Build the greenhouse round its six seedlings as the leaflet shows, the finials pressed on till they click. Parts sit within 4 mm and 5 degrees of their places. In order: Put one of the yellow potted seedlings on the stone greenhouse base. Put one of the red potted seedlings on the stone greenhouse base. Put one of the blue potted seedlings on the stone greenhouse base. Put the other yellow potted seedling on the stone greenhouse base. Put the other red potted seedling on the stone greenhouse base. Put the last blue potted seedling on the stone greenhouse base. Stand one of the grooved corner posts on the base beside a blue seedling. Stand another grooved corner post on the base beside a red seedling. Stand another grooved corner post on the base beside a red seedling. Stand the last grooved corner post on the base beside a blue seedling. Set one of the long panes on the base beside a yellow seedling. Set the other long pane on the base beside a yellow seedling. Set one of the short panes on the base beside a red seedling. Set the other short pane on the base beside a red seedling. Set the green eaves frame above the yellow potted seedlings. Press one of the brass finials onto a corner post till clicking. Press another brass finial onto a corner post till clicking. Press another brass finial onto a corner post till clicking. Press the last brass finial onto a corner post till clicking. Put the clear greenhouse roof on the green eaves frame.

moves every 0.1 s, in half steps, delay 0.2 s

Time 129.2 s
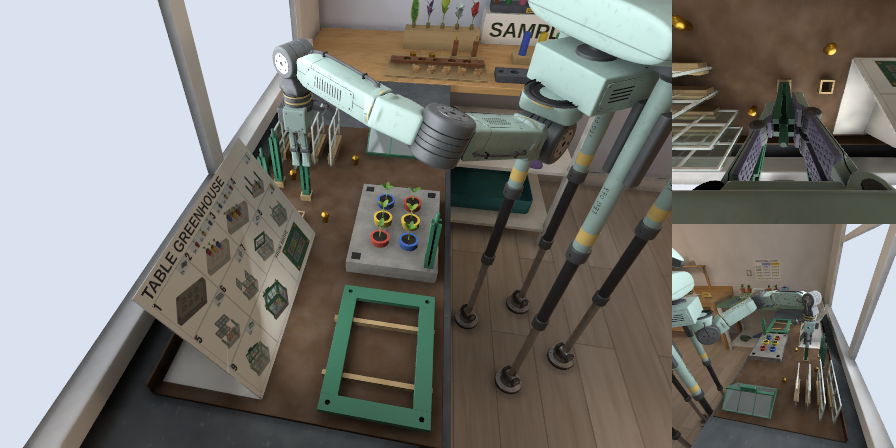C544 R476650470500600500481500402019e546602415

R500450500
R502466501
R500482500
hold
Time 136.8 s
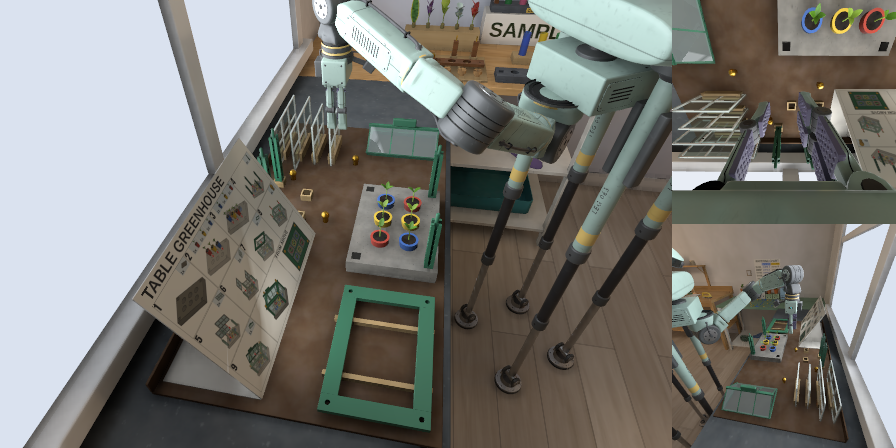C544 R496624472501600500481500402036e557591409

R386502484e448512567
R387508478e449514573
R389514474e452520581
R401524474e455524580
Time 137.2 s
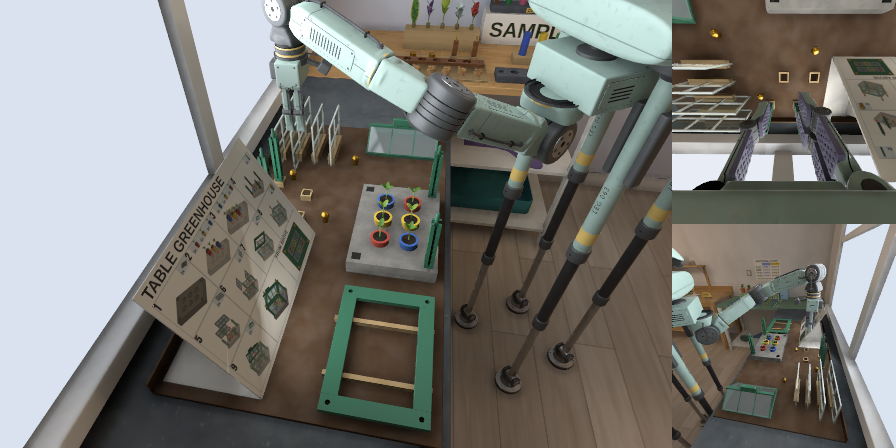C544 R473624470501600500481501402036e546593423

R426536478
R450540482
R472534489
R487522495
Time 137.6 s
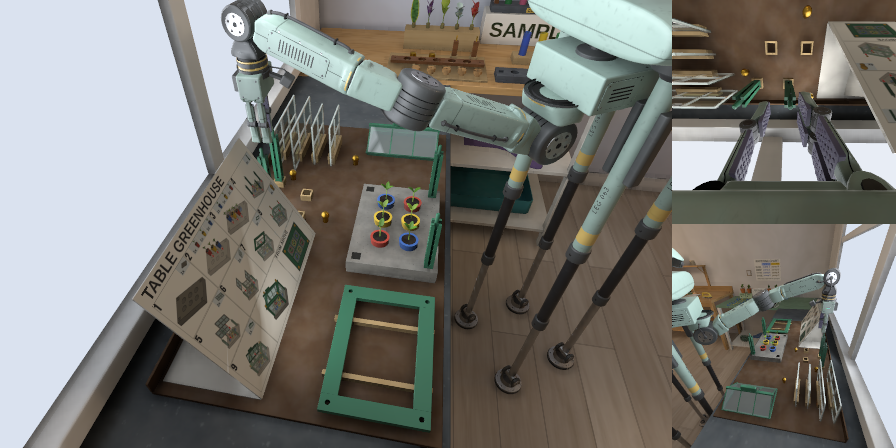C544 R454629465501600501481501402036e536598439

R496510498
hold
R500500500
hold
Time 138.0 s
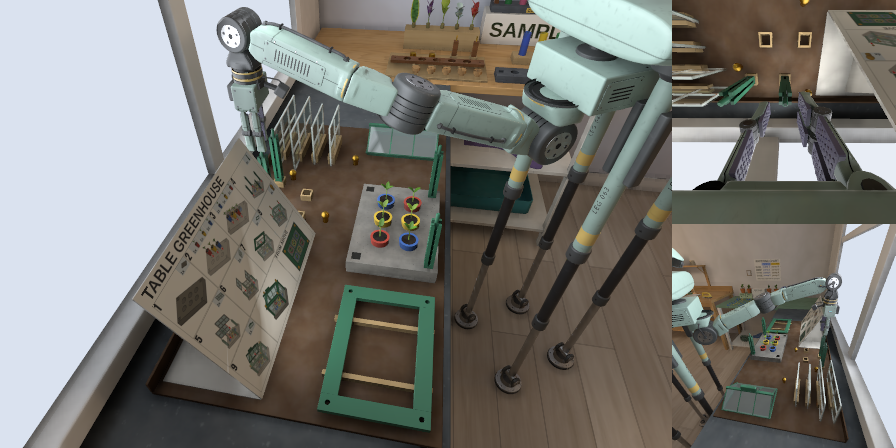C544 R452633464500600500481500402036e535600441

R500504500500500500504
R500510500
R499524497
R499538497
R500550500
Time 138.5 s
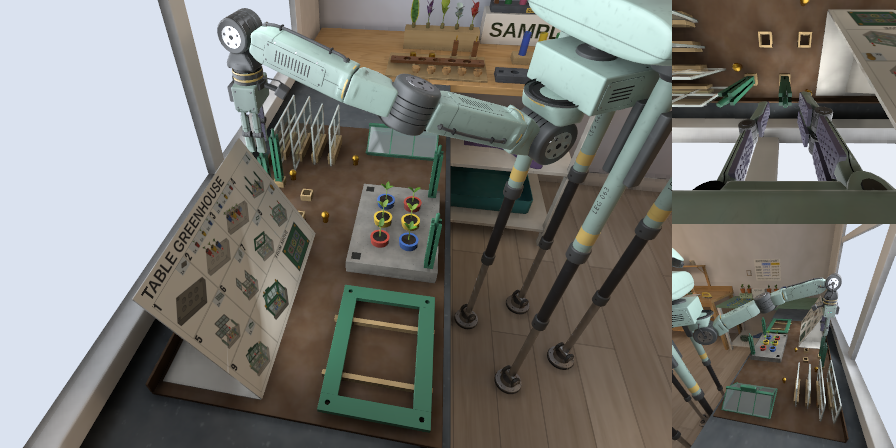C544 R452634464500600500482500402039e535601440

R500554500e503520474
R500552500
R501544498
R500534500
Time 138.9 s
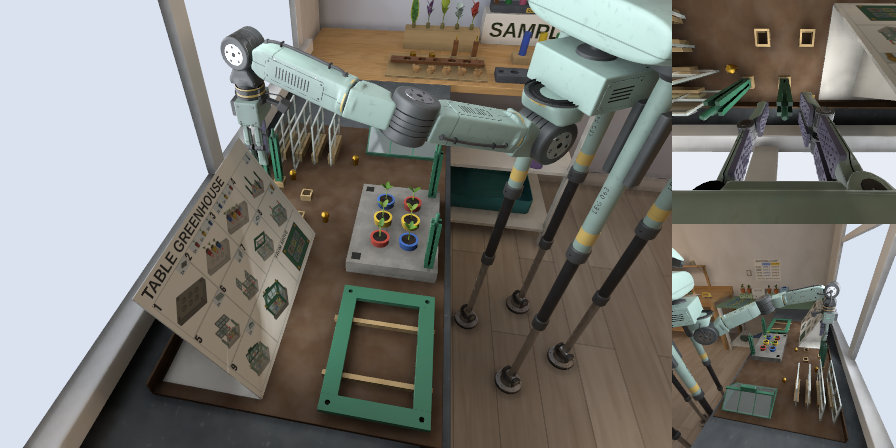C544 R452644464500600500481500402040e535605435

R500522500
R500514500
hold
hold
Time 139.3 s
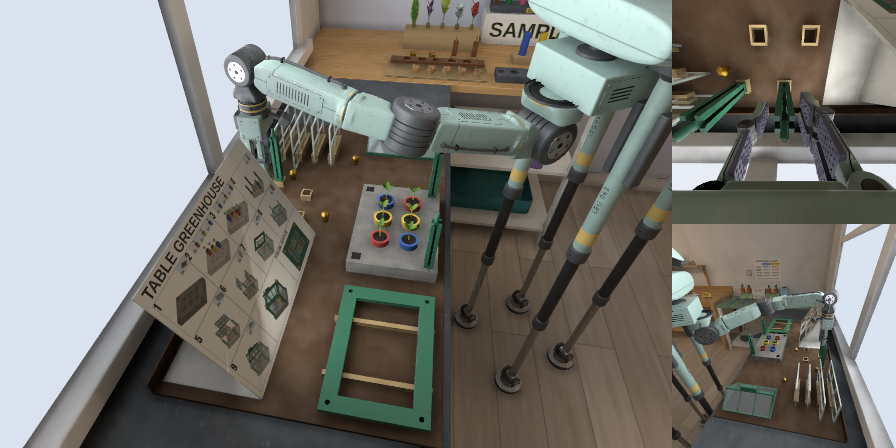C544 R452651464500600500481500402040e535608432

hold
R500500500500500500460
hold
hold
hold
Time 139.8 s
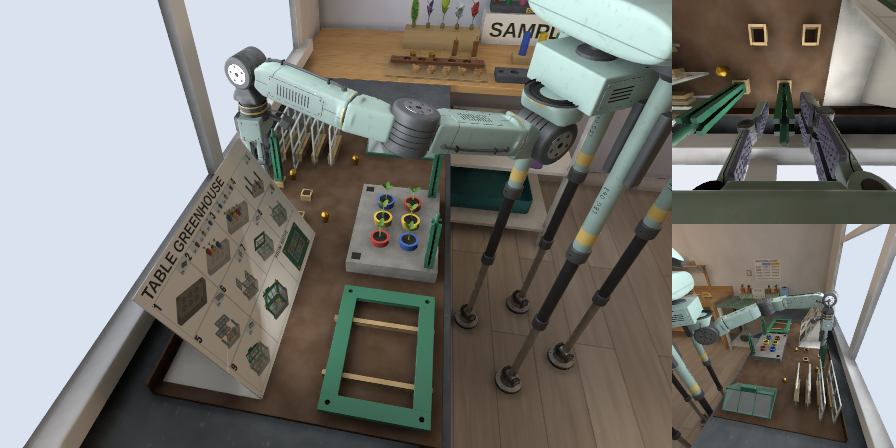C544 R452652464500600500481500402039e535609432

hold
hold
hold
hold
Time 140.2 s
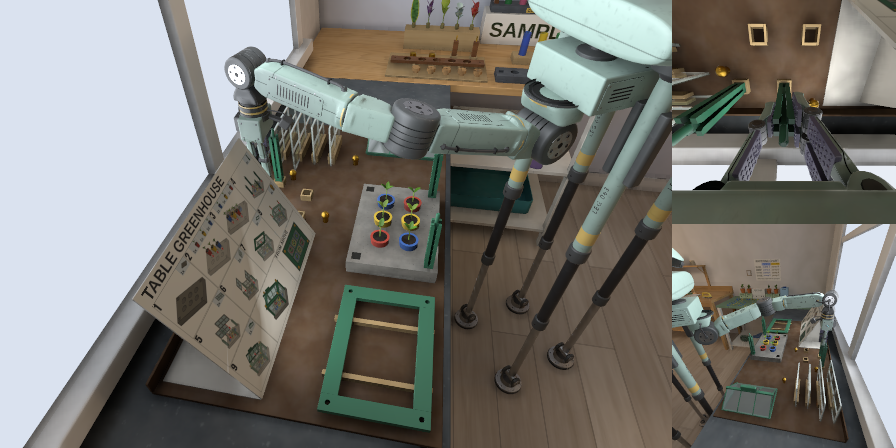C544 R452652464500600500481500402020e535609432

R500494500
R500488500
R500472500
R500456500
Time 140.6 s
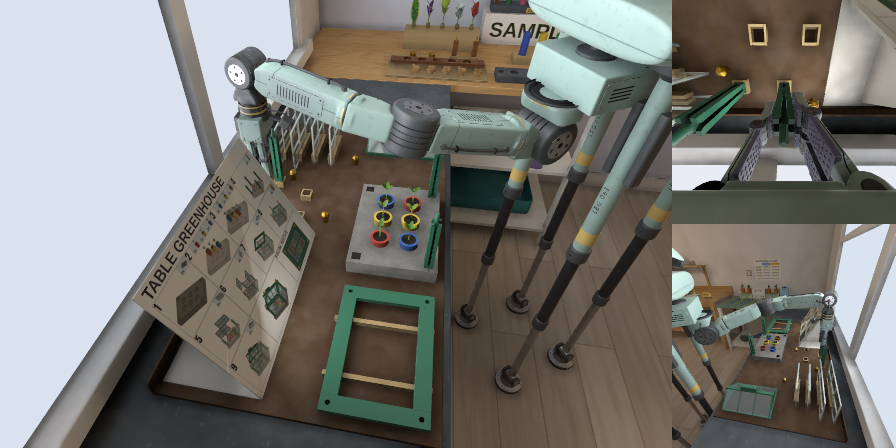C544 R452652464500600500481500402019e535609432

R500442500
R500442500
R500450500e502472526
R500466500
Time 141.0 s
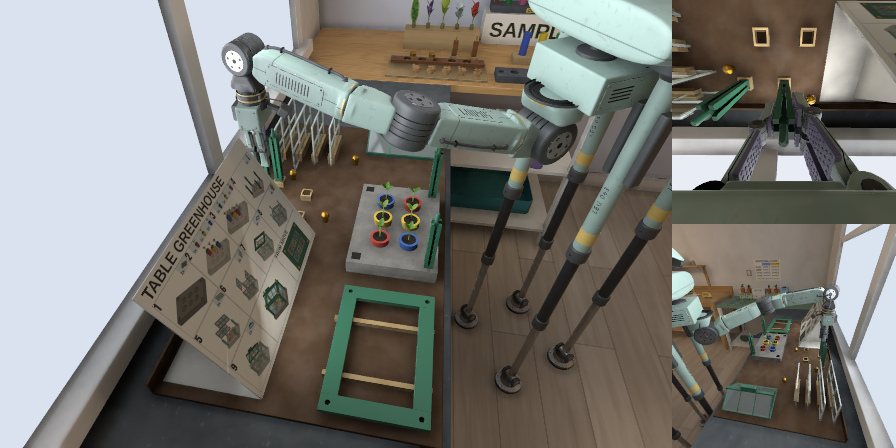C544 R452645464500600500482500402019e535605435

R502482501
R500494500
hold
hold
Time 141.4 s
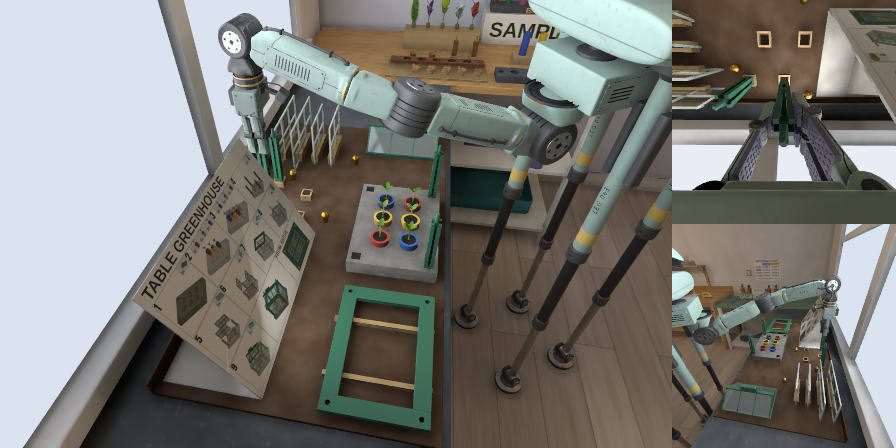C544 R452636464500600500481500402019e535601439

hold
R502490501
R507480499
R524470493
R543466484
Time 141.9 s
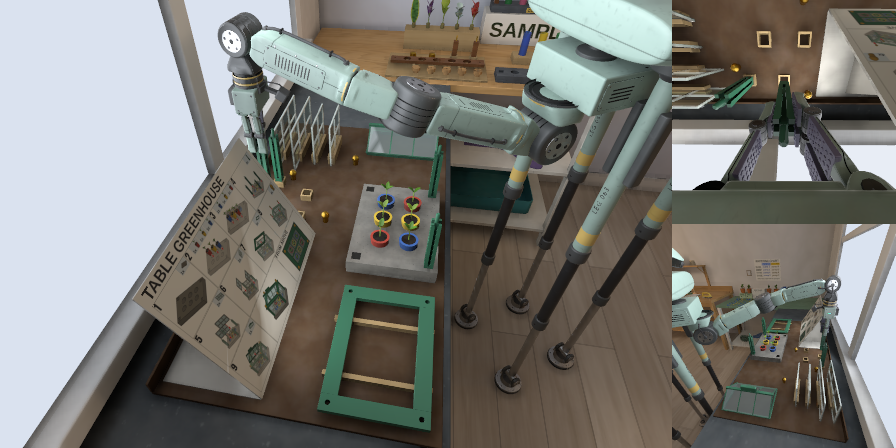C544 R452635464500600500482500402019e535601439

R565470472
R584478461e558478402
R592490452e567482397
R592498447e570490404
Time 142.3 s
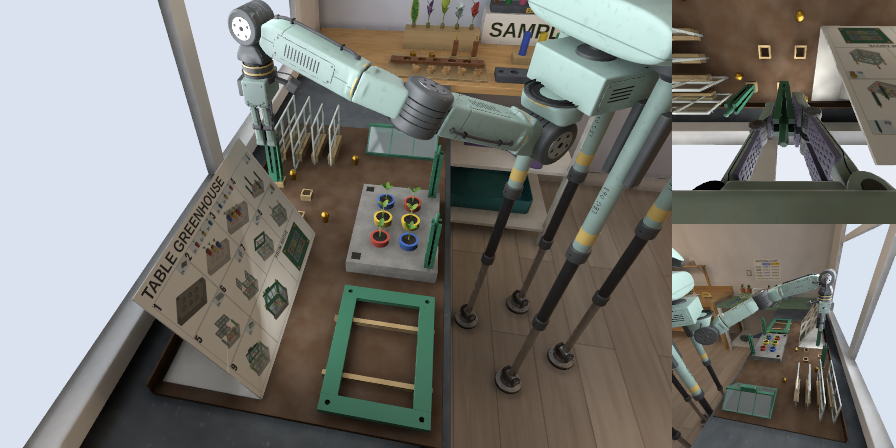C544 R460629461499600500481499402019e540597429

R591506440e573498410
R585508435e575502420
R580508427e576506427
R573506423e574508435
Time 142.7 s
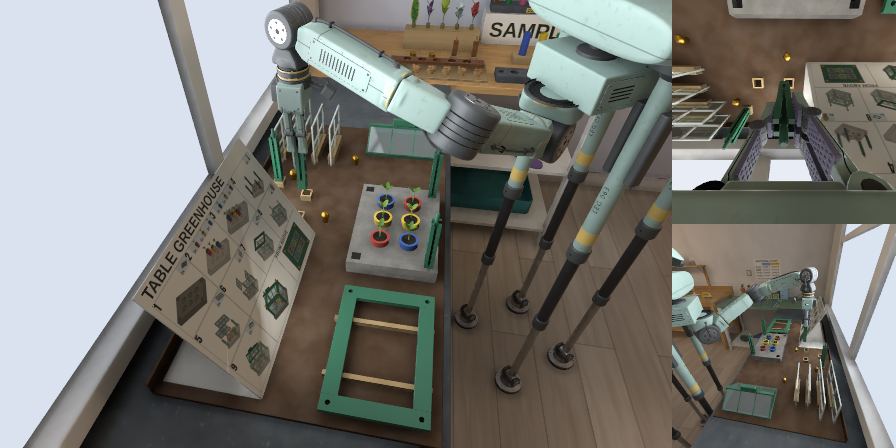C544 R479628450499600500481499402019e555595408

R571510415e576512439
R565510413e575514445
R555508411e568516455
R548508410e564516462
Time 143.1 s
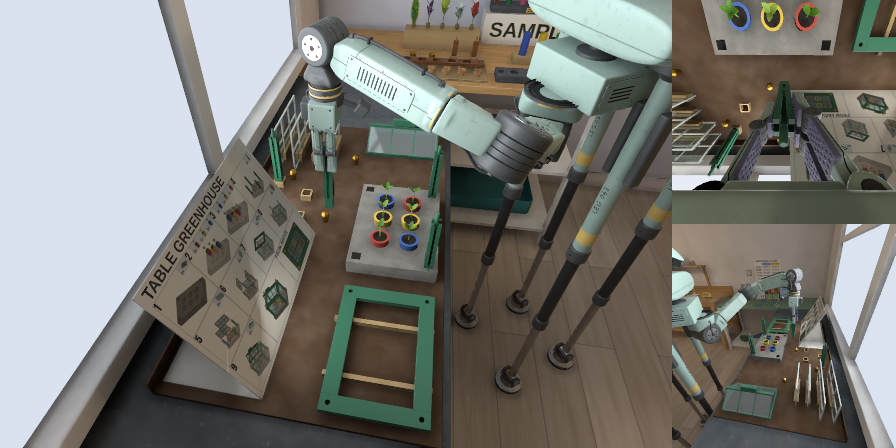C544 R493629436499600500481500402019e572596393

R539508419e555514470
R528506436e540510481
R517502455
R511502472
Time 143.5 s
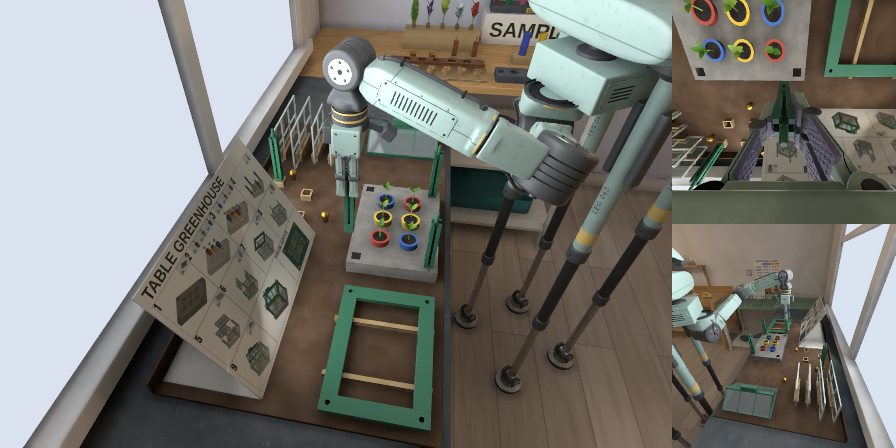C544 R505631415500600501481500402019e585600385

R505500487
hold
hold
R500500500
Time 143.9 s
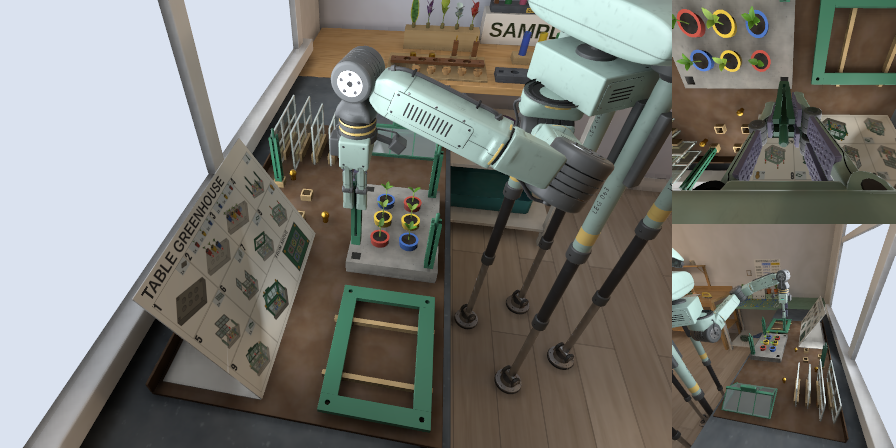C544 R508632409500600500481500402019e589601383

R500502500
R500510500
R500518500
R500532500
R500540500
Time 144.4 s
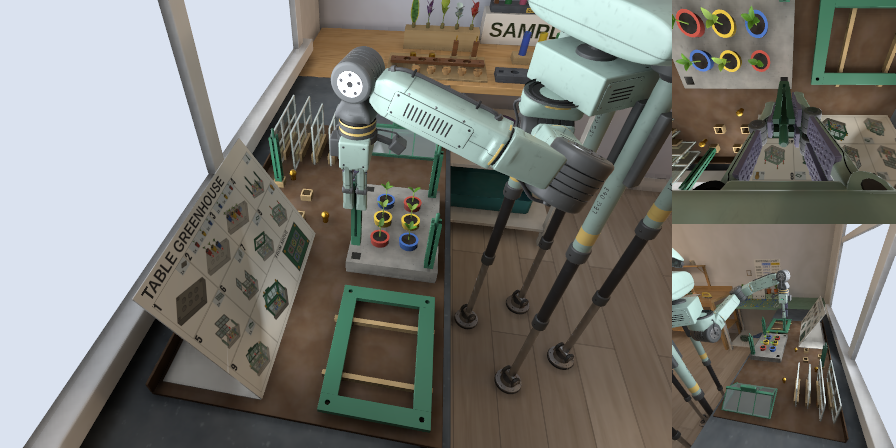C544 R508633409500600500481500402019e589601382

R498538499
R500528500
R500520500e506504497
R500514500
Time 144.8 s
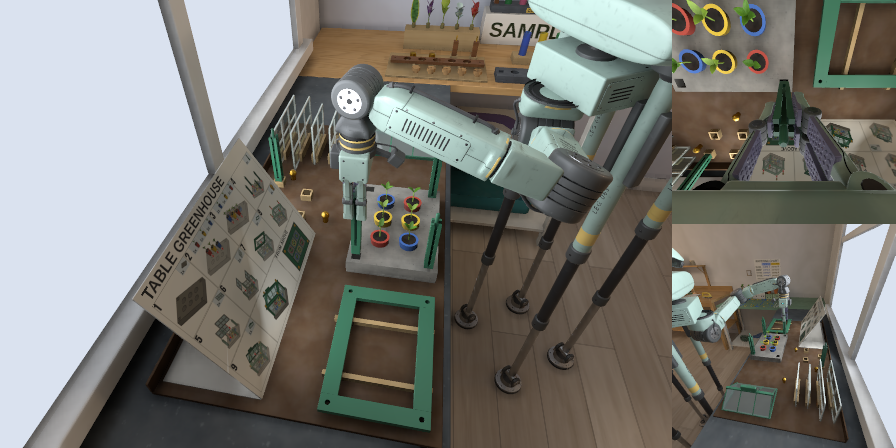C544 R508640408500600500481500402019e590606381

R500514500
R500518500
R500524500
R500528500
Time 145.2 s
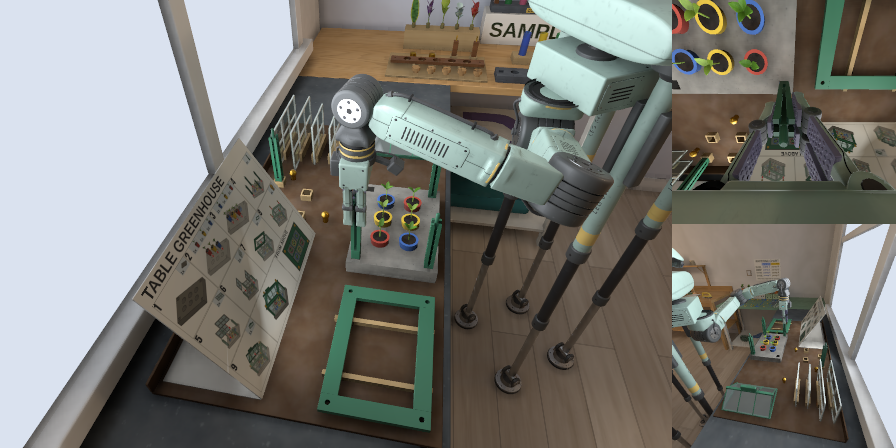C544 R508644409500600500481500402019e590607380

R500526500
R500518500
R501508498
hold
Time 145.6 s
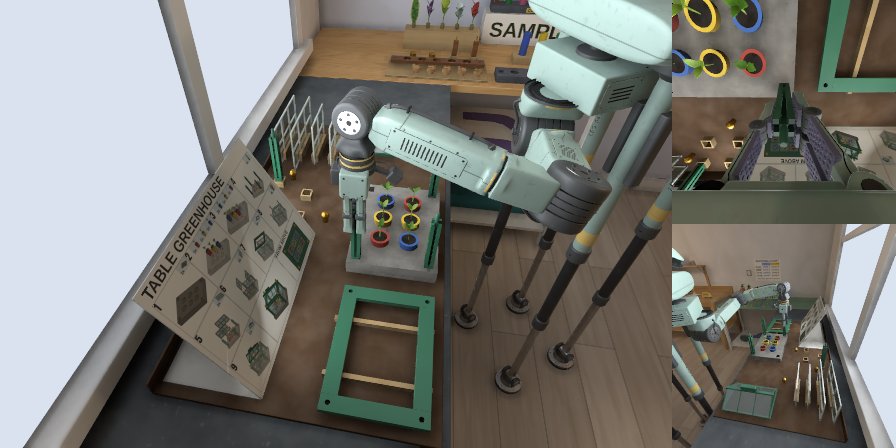C544 R508649409500600500481500402019e590610379

hold
R500502500498500499516
hold
hold
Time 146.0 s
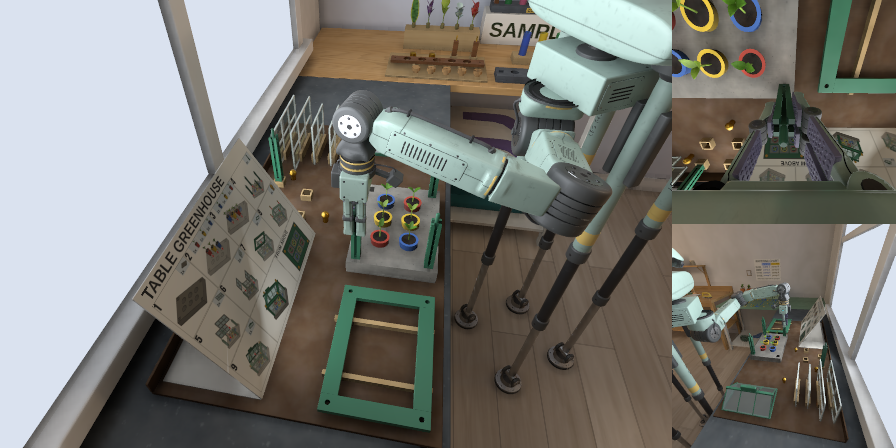C544 R508650408500600500481500402019e591610379

hold
hold
hold
R500494500
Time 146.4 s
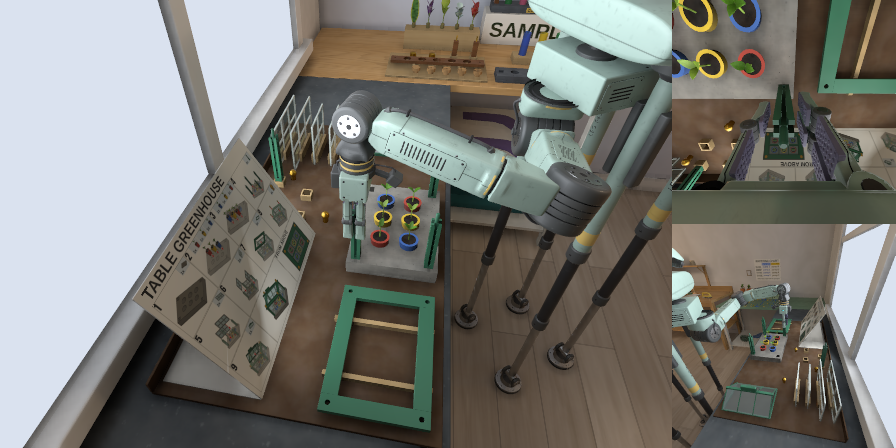C544 R508650408500600500481500402036e591610379

R500484500
R500468500
R500448500e497470510
R499428502e497460514
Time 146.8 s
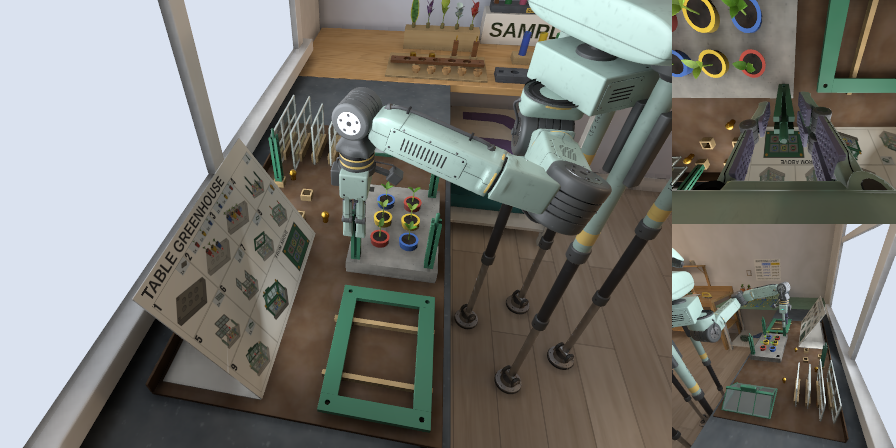C544 R508648408500600500481500402035e590610379

R498412504500502500500e492454519
R494420515500508500500e484460521
R488442530500514500500
R483466548500522500500
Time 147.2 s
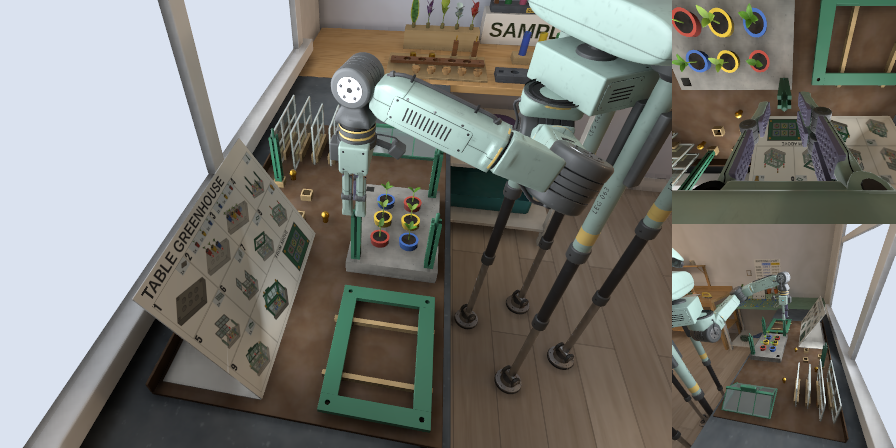C544 R507632409500600500480500402036e589602382

R478484561500532500500
R474494570500536500500
R471498575500538500500e453496525
R470498577500538500500e450494530
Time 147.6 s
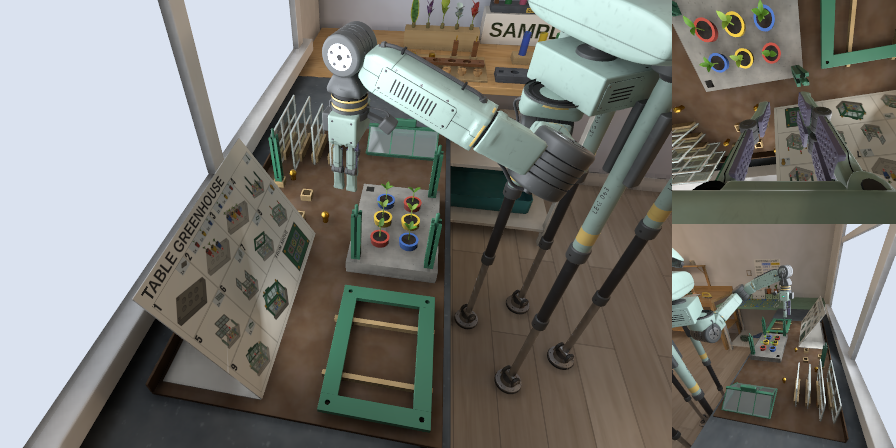C544 R504626420500600500462500407036e582598386

R469498574500538500500e449496532
R469498574500538500500e445500534
R467498573500538500500e446500537
R466498572500538500500e446500541
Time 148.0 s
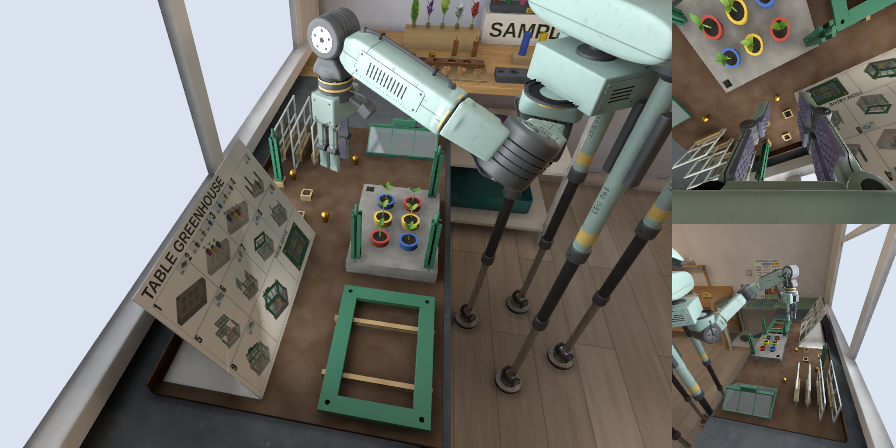C544 R498625434500600500441500419036e571598393

R463498573502538501500e447500544
R464498571502536501500e448502547
R461498572500538500500e449500552
R460498569499538502500
